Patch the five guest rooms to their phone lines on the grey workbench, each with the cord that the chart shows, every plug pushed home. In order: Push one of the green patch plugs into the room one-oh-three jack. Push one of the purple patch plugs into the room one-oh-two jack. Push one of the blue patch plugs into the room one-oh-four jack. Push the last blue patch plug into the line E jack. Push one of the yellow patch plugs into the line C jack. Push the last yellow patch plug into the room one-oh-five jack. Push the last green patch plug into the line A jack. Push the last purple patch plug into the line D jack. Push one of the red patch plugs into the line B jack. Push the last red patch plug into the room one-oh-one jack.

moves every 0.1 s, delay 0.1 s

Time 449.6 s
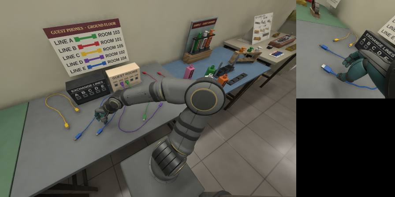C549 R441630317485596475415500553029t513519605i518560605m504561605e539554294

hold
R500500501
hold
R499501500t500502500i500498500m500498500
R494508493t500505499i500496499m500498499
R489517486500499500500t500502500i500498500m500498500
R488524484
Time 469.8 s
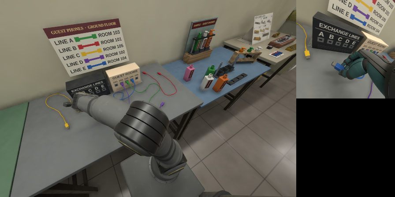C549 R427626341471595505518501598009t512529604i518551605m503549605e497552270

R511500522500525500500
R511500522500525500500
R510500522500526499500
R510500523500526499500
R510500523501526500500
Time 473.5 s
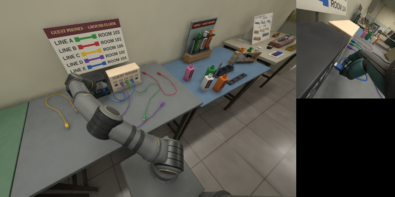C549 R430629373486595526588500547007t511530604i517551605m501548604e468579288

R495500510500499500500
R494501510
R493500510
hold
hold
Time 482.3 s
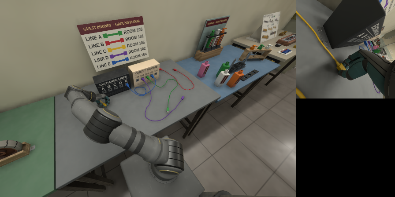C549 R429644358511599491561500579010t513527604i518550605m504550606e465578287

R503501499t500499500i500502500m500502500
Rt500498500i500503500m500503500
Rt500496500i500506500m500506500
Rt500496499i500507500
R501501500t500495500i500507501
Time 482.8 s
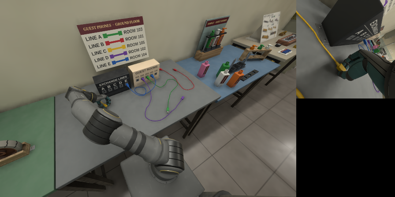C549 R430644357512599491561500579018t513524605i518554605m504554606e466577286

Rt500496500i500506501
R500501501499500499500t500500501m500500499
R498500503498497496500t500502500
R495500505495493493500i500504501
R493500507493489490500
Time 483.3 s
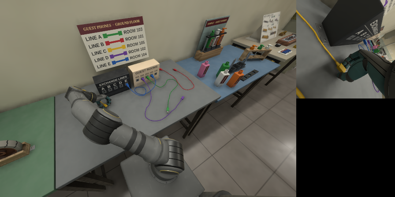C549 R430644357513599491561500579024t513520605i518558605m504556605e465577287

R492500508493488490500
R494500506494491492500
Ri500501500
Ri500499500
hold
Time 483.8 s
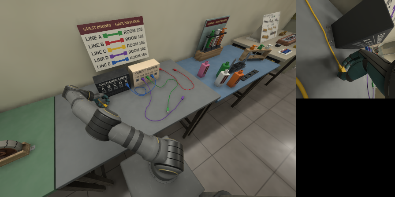C549 R428644359525596486551500586023t513522604i517560606m504556605e463583291

Ri501499500
Ri501498500
hold
R499501500500499500500
Rt500502500i500496500m500498500
R499502500t500505500i500494500m500496500
R499502500500499501500i500494500
Rt500504500i500493499m500496500
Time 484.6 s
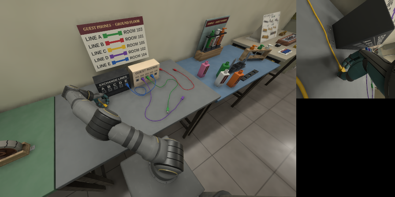C549 R428644360526595486550499587018t513524604i517556606m504554605e463583291

Rt500504500i500492499m500496500
Rt500504500m500496500
Rt499500500i500499500m500501500
Rt500507498i500495498m500499499
Rt501514495i500491497m500497498
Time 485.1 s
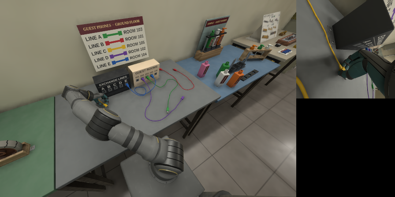C549 R427644360526596486549499587012t513527605i517552606m504551605e463583291

Rt502518493i500488495m500494497
Rt502516494
Ri500488496m500494498
hold
hold
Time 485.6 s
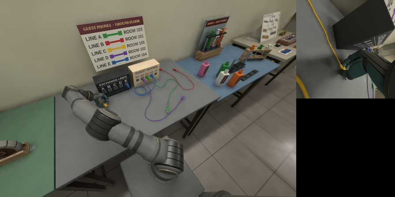C549 R427644359526596486549500587009t513529604i518551605m503551604e463583291

R504490501499497500500
R508480502499493500500
R512470504500487500500t501513496i499491497
R515468504500482500500t501510497i499493498m501496499
R514472504500478500500
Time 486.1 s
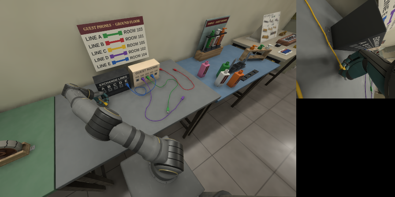C549 R430638360527596488542500591009t513529604i518551605m503551605e467576288

R513478504500475500500m501496498
R512483503500474500500t501512496i499492497m500495498
R512487503500474500500t500511496
R511490503500474500500m500496498
R510492503500474500500
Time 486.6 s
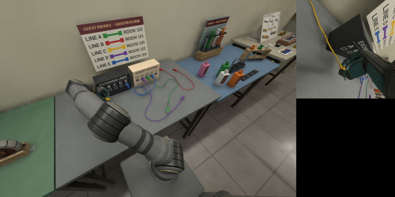C549 R434631361529596496513500599009t514529604i518551605m503550605e475566284

R510493503500474500500
R509494503500474500500
R509495503500474500500
R509496503500474500500
R509496502500474500500
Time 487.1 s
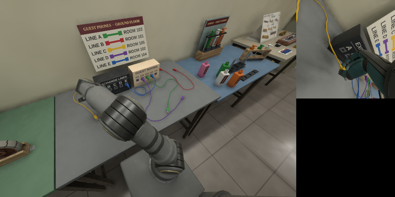C549 R438628363528596508475500597009t513529604i518551605m503550605e488557282

R509497503500474500500
R509497503500475500500
R509498503500475500500
R509498503500474500500
R509498503500474500500
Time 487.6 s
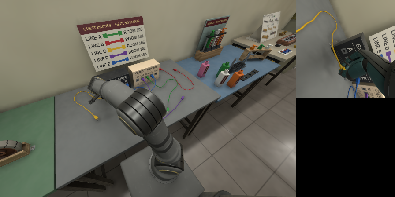C549 R441627364525595516446500584009t513529604i518551605m503550605e496553283

R509499503500474500500
R509499503500474500500
R509499503500474500500
R509499504500474500500
R508499504500474500500
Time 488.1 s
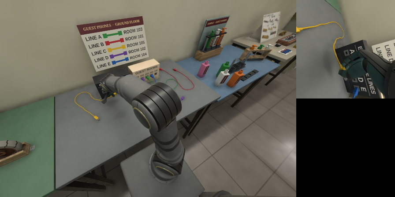C549 R444627365517596524418500558009t513529604i518551605m503550605e505551285

R508500504500474500500
R508500504500474500500
R508499504500473501500
R507499504500473501500
R507499505500473501500
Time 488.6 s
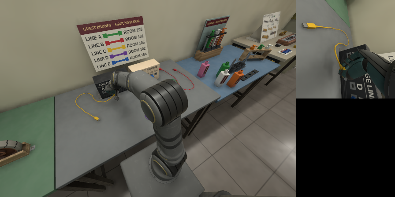C549 R447627366510596528405501530009t513529604i518551605m503550605e507551287

R507500505500473501500
R507500505500473501500
R507501505500473500500
R507500506500474500500
R507501507500474500500
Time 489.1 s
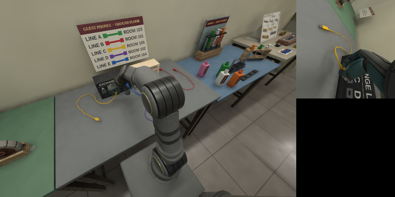C549 R449627368498596529400500494009t513529604i518551605m503550605e507552293

R507501507500474500500
R506502508500474500500
R506502509500474500500
R504503510500475500500
R503504512500476501500
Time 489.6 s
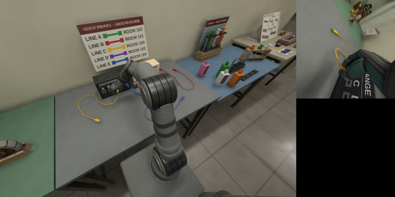C549 R451627370489596527408500460009t513529604i518551605m503550605e505556302

R499507515500480500500
R496508517500484500500e488522526
R495506513500490500500
R497504508
hold
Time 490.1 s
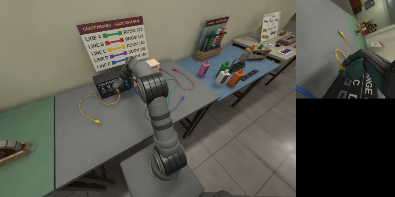C549 R450630376482596523423500437009t513529604i518551605m503550605e502564313

hold
hold
hold
hold
hold
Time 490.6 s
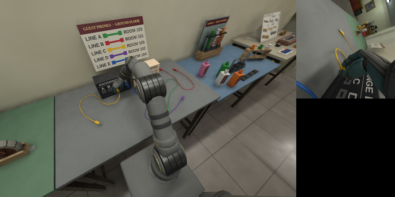C549 R450630376481596523423500436009t513529604i518551605m503550605e502565313

hold
R497499502496499498500
R494499504493499496500
R493499506
R494499506
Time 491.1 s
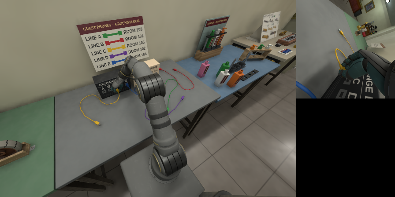C549 R449630377482596520424499436009t513529604i518551605m503550605e501566315

R496499506
R497499505
R498500504
hold
Rm500495498
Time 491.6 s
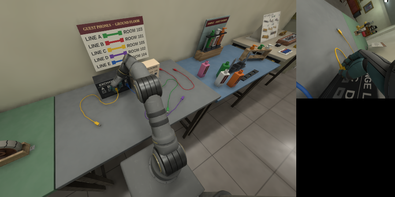C549 R448630378484597516424499435009t514529604i518551605m503550605e499570318

Rt500513496i499490497
Rt500515495i499489496m501494497
Ri499488496
Rt500516494i499487495m501493497
R500500503t502527487i498480491m500489495
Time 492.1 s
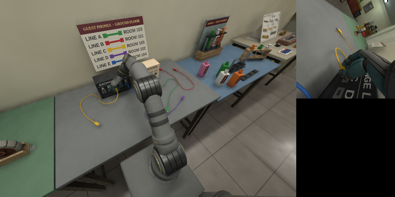C549 R448630379484597516424499435008t514529604i518551605m504550605e499570318

R501500506t504536478i498473486m500486493
R500500508t504537477i497474485
R499500509t503538476i494475486m500486493
R498500511m500485492
R498500512t504536477
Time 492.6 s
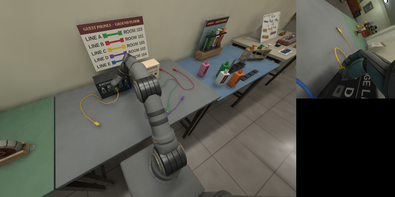C549 R447630380484597516424498435006t514531604i518550605m503550605e499571320

R497501513i498473485m502484491
R497501513t504536477i498473485m503486493
R497501513
hold
hold
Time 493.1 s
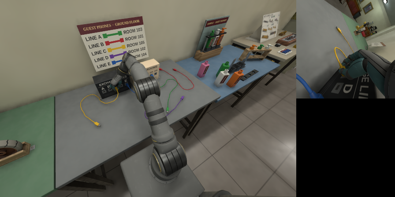C549 R447630382484598515425498434006t515532603i519551605m500550605e498574322

hold
hold
R499500505t502525488i498481492m504490496
R500501501t500506498i499495499m501498499
R500501500t500499500i499501500m499500500
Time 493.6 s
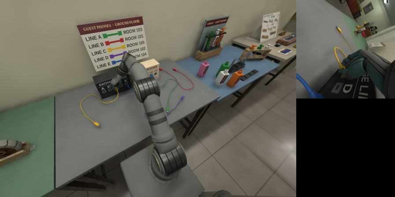C549 R446630383484598516424498435007t516531604i523550605m501550605e498574323

Ri496502500m498501500
R500501500500501500500t499499500i498502500m499502500
Rt500498500i499502500m499502500
Rt499494500i499506500m500506500
Rt499492500i499506499m502505500
Rt499494500i498506499m503503500
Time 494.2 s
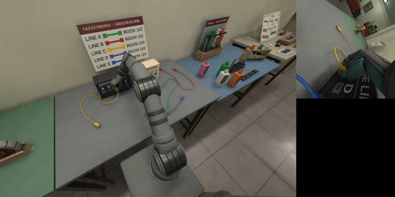C549 R447630381485597516424499436014t515527604i519554606m499554605e498572320

R501497499t499496501i499503500m503501500
R503487494499499499500t499496500i499502500m502503500
R504477485498498498500m502503500
R497473471495496495500t499498500
R488476458492494493500
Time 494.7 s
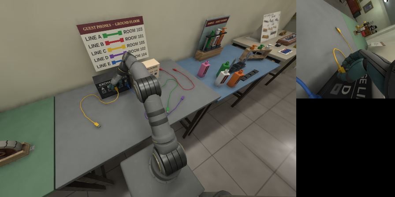C549 R448626379485598515424499435028t513519604i518560605m503560605e499570318

R476484449490492490500
R468492444489491489500
R464498442489491488500
R462501442489491488500
R461504442490491488500
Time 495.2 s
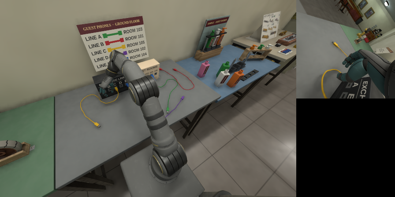C549 R439621361496600503430499428029t513519604i518560605m504560605e495567313

R461506442490491487500
R462512443490491487500
R464518446490491486500
R469524454491491487500e467524496
R475526463492492489500
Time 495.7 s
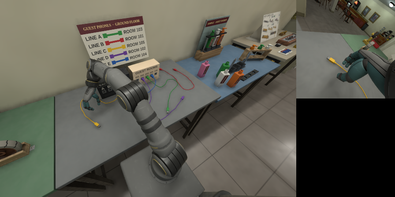C549 R424624338514598490440500420029t513519604i518560605m504560605e485571310

R484520476495495493500
hold
hold
hold
hold
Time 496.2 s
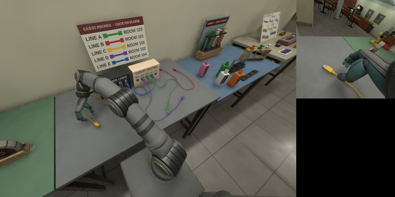C549 R418632328525596484445500416029t513519604i518560605m504560605e477577309

R508508495500499500500t500502500i500498500m500498500
R516517490500497500500t500503500i500499500m500499500
R518524488t501509498i500495499m500497499
R515526490t500501500i500499500m500499500
R510525494t500507498i500496499m500497499
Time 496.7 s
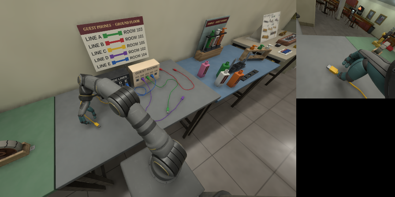C549 R421637326525596485447500415022t513523604i518558605m504559605e478574308

R505521497500499500500t499496501i500501501m500500501
R503515499
R501508500
hold
Rt500502500i500497500m500497500
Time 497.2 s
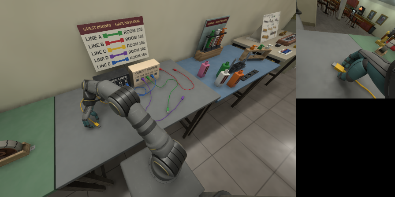C549 R423643324525596485448500415024t512521604i518558605m504558605e479574308

Rt501505500i500494500m500495500
hold
Rt500504500i500494500m500495500
Rt500504500i500494500m500496500
Rt500504500i500494500m500496500
Rt500499500i500499499m500496500
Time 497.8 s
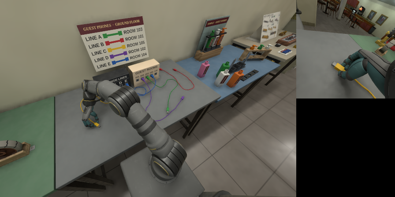C549 R423644324525596485448500415013t513525604i518551606m504552605e479574308

Ri500500499m500496501
Rm500496501
Rm500496501
Rm500495500
Rt500503500i500499500m500499500
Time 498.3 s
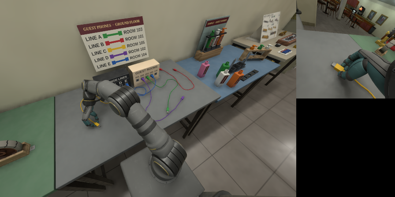C549 R423643324525596485448500415012t513524605i518551605m504546606e479574308

Rt501510498i500495499m500498499
Rt501517495i499491497m500497497
Rt501519494i499489496m500495497
Rm500494497
Rt501518494i500489496m500492497
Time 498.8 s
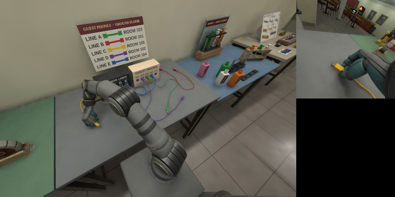C549 R423643324525596485448500415009t513526604i517549605m504547605e479574308

hold
hold
R504489504500503500500t501515495i499491497m500495498
R508478507500507500500t502517494i499490496m500494497
R514465512500513500500t502515495i499491497m500495498
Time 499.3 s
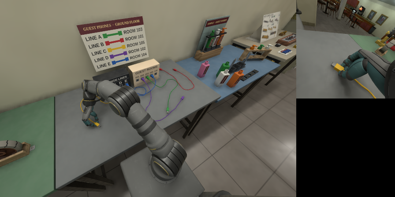C549 R423643324525596485448500415008t513526605i518549605m503545605e479574308

R519460516500518500500t501512496i500492497
R523462520499522500500
R525469522499525500500
R526478522499526500500t501513496
R527486522500526500500
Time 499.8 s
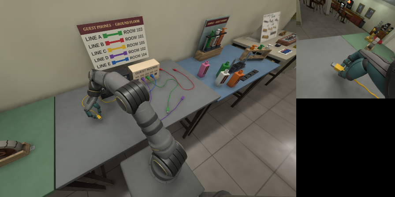C549 R431629331520596478427500432008t513526604i518549605m503545605e490564305

R527492523500526500500
R528496523500526500500
R528498523500526500500
R527499522500526500500
R527499522500526499500
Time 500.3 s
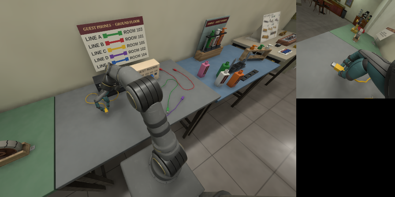C549 R440626338512596473409500458008t513526604i518549605m503545605e497559302

R527499522500526500500
R528499523500526500500
R527500523500526500500
R527500523500526500500
R527500522500526500500
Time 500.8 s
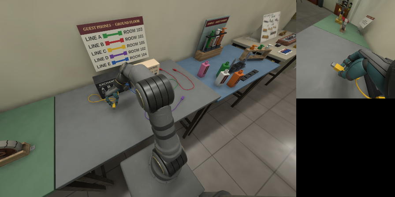C549 R451626348501595470400500496008t513526604i518549605m503545605e505554298

R527499522500526500500
R527500522500526500500
R527500522500526499500
R527500522500526499500
R527500522501526500500
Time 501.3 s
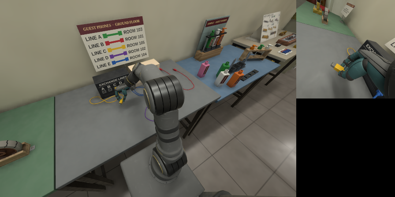C549 R461626356491595472405500531008t512526604i518548605m503546605e509552294

R527499522501527500500
R527500521500527500500
R527499521500527500500
R527500521500526500500
R527500521500526500500
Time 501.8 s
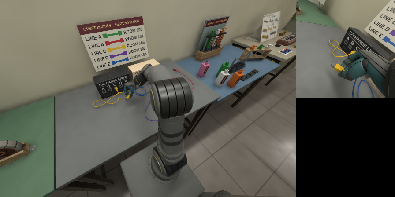C549 R471626364481595477422500563008t512526604i518548605m503546605e513551290

R527500522500526500500
R527500522500526500500
R527499522500526500500
R526500521500526499500
R526500521500526499500
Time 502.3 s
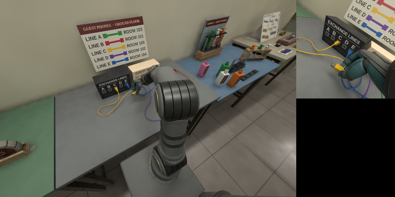C549 R481626372475595484445500584008t512526604i518548605m503546605e514550288

R526500521501526500500
R526499521501526500500
R526499521501526500500
R526500521500526500500
R526500521500527500500
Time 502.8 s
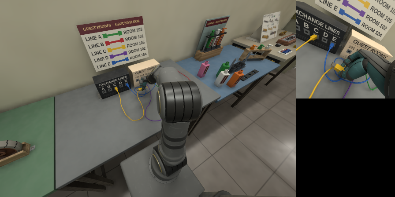C549 R491626380471595493478500597008t512526604i518548605m503545605e515550287

R526500522500527500500
R525499521500526500500
R525499522501526500500
R525500521501526500500
R525500521501527499500e484504510
